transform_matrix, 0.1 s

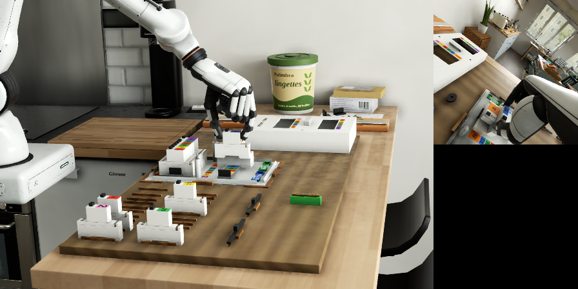R 639 131 119, 0 1 -100, 100 -2 0, 22, tips 21 36 176, 21 96 178, 9 64 89, -15 61 79, -31 59 72. Base. Camera 1034 -1577 544, -24 94 -25, 97 24 -4
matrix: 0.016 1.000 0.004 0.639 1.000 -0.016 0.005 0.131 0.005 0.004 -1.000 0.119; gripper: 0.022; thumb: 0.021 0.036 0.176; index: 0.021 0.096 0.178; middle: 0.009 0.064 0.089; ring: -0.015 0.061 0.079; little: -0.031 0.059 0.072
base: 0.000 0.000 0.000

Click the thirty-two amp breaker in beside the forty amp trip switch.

matrix: 0.012 1.000 0.004 0.639 1.000 -0.012 0.006 0.131 0.006 0.004 -1.000 0.114; gripper: 0.007; thumb: 0.022 0.058 0.170; index: 0.024 0.075 0.172; ring: -0.015 0.060 0.079
